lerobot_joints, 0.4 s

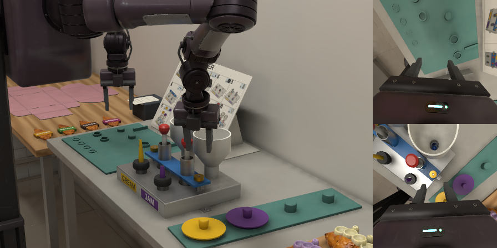R joints 97 46 -124 122 -50 -16 113, 398 -135 1035, 16 17 -97, 71 -70 0, 44. L joints 93 72 -119 111 -65 -8 13, 385 345 1017, 0 0 -100, 91 -40 0, 66. Torso joints 928. Base. Camera -366 -1400 1613, 47 82 -33, 87 -50 -1
{"right_j1.pos": 97.5, "right_j2.pos": 46.3, "right_j3.pos": -124.4, "right_j4.pos": 121.6, "right_j5.pos": -49.6, "right_j6.pos": -15.8, "right_j7.pos": 112.9, "right_grip.pos": 40, "left_j1.pos": 92.8, "left_j2.pos": 72.1, "left_j3.pos": -118.9, "left_j4.pos": 111.0, "left_j5.pos": -65.0, "left_j6.pos": -8.4, "left_j7.pos": 13.0, "left_grip.pos": 60, "t1.pos": 927.6, "forward.pos": 0.0, "left.pos": 0.0, "turn_left.pos": 0.0}

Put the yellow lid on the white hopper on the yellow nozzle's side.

{"right_j1.pos": 89.3, "right_j2.pos": 54.4, "right_j3.pos": -124.3, "right_j4.pos": 118.7, "right_j5.pos": -55.1, "right_j6.pos": -17.5, "right_j7.pos": 103.3, "right_grip.pos": 40, "left_j1.pos": 92.6, "left_j2.pos": 72.0, "left_j3.pos": -119.1, "left_j4.pos": 110.8, "left_j5.pos": -64.8, "left_j6.pos": -8.5, "left_j7.pos": 12.9, "left_grip.pos": 60, "t1.pos": 929.1, "forward.pos": 0.0, "left.pos": 0.0, "turn_left.pos": 0.0}
